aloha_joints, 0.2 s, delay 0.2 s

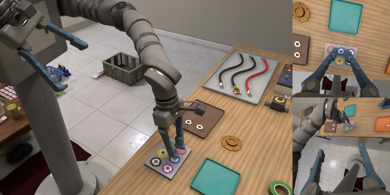R joints 78 58 -35 143 -126 119 45, 390 -178 333, 50 35 -79, 5 -92 -38, 124. L joints 91 -11 -107 44 -109 80 19, 671 -121 60, 23 -7 -97, -26 -97 0, 26. Camera 754 -587 613, -29 74 -60, 94 35 -1
[1.581, -0.192, -1.868, 0.769, -1.906, 1.397, 0.327, 0.21, 1.360, 1.021, -0.611, 2.502, -2.195, 2.071, 0.777, 1.00]

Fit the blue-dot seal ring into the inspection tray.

[1.688, 0.067, -1.869, 1.349, -2.147, 1.172, 0.716, 0.53, 1.362, 1.020, -0.612, 2.502, -2.196, 2.072, 0.777, 1.00]
